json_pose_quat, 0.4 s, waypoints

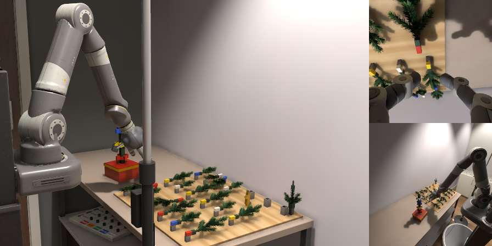R 521 190 893, 51 2 -86, 10 99 8, 30, tips 0 -28 176, 30 125 157, 0 25 178, -30 125 157. Base. Camera -204 -1408 1436, 48 85 -21, 87 -49 1
{"arm": {"position": [0.521, 0.190, 0.893], "rotation": [0.264, 0.061, 0.962, 0.025], "gripper": 0.030, "thumb": [0.000, -0.028, 0.176], "index": [0.030, 0.125, 0.157], "middle": [0.000, 0.025, 0.178], "ring": [-0.030, 0.125, 0.157]}, "base": [0.000, 0.000, 0.000]}

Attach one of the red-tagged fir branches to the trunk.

{"arm": {"position": [0.515, 0.168, 0.826], "rotation": [0.260, -0.008, 0.964, 0.046], "index": [0.030, 0.124, 0.157], "middle": [0.000, 0.026, 0.178]}}
